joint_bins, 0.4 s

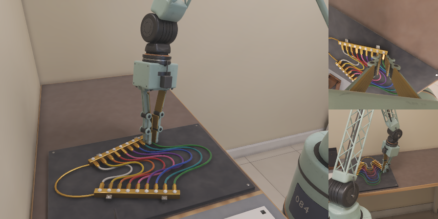R joints 41 30 125 32 31 -2, 534 -318 42, 15 23 -96, -91 -35 -23, 16. Torso joints 7. Base. Camera 751 384 547, -31 -82 -48, -94 34 2

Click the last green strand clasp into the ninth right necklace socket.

123 112 121 98 143 163 80 128 128 128 128
